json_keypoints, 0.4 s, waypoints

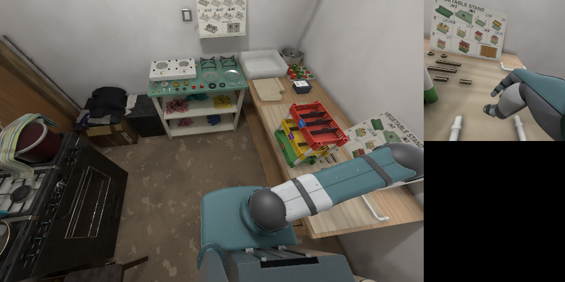R 219 -523 68, 44 -16 -89, -31 -95 2, 13, tips 15 27 125, 15 66 126, 6 44 74. Base. Head -4 58. Camera 14 168 935, 53 -3 -85, -6 -100 0
{"arm": {"points": [167.1, -503.6, 174.5, 224.3, -507.2, 67.8, 214.2, -538.4, 68.5], "thumb": [14.7, 27.2, 124.7], "index": [15.0, 66.4, 125.6], "middle": [6.4, 43.7, 74.4]}, "base": [0.0, 0.0, 0.000], "head": [-0.064, 1.006]}

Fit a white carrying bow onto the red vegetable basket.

{"arm": {"points": [165.4, -502.7, 175.3, 223.1, -506.4, 68.9, 213.2, -537.3, 69.5], "thumb": [14.6, 27.2, 124.7], "index": [14.8, 66.5, 125.6], "middle": [6.6, 43.2, 74.3]}, "base": [-83.4, -6.7, 0.163]}
